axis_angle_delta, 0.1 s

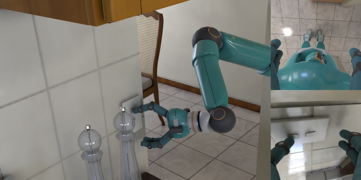R 607 -406 1101, 41 -89 -20, -9 18 -98, 87, tips 0 -51 145, 12 53 147, -12 53 147. L 304 -15 1234, 0 0 -100, 0 -100 0, 126, tips 0 75 145, 12 -74 147, -12 -74 147. Camera 1230 260 1624, -62 -67 -41, -71 70 -8

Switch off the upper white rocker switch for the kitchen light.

right position: 0.0 -0.4 -0.1; rotation: 0.87 0.05 -0.49 1.2; gripper: 10.4; thumb: 0.0 -1.5 -0.1; index: 0.0 0.8 0.0; middle: 0.0 0.8 0.0
left position: 0.0 -0.2 0.0; rotation: 1.00 0.02 -0.03 0.1
